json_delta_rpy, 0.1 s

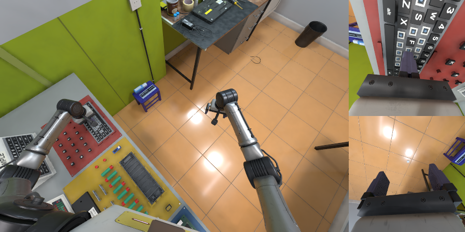R 565 -138 58, 0 0 -100, 0 100 0, 94. L 347 562 22, 0 0 -100, -86 51 0, 0. Camera 214 15 772, 35 9 -93, 26 -97 0

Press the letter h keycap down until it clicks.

{"right": {"position": {"x": 0.0, "y": 0.1, "z": 0.0}}, "left": {"position": {"x": -10.0, "y": 5.7, "z": 6.2}, "grip": 0.28}}
